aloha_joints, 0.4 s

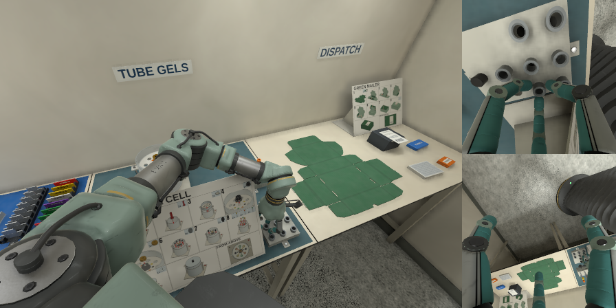R joints 6 115 19 106 -106 133 65, 308 -462 1345, 0 0 -100, 0 100 0, 142, tips 0 -82 147, 71 41 147, -71 41 147. L joints 74 28 -102 91 -127 88 -71, 473 134 896, -8 2 -100, -38 -93 1, 26, tips 0 21 147, 18 -11 146, -18 -10 147. Torso joints 505. Base. Head 33 40. Camera 97 44 1549, 64 41 -65, 54 -84 0
[1.292, 0.484, -1.783, 1.592, -2.221, 1.534, -1.246, 0.18, 0.000, 0.021, 0.147, 0.018, -0.011, 0.146, -0.018, -0.010, 0.147, 0.103, 2.009, 0.335, 1.855, -1.858, 2.314, 1.134, 1.00, 0.000, -0.082, 0.147, 0.071, 0.041, 0.147, -0.071, 0.041, 0.147, 0.505, 0.000, 0.000, 0.000, 0.572, 0.701]

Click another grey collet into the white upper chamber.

[1.290, 0.483, -1.784, 1.590, -2.219, 1.534, -1.249, 0.03, 0.000, 0.017, 0.147, 0.015, -0.008, 0.146, -0.015, -0.008, 0.147, 0.102, 2.010, 0.336, 1.855, -1.857, 2.314, 1.135, 1.00, 0.000, -0.082, 0.147, 0.071, 0.041, 0.147, -0.071, 0.041, 0.147, 0.505, 0.000, 0.000, 0.000, 0.571, 0.700]
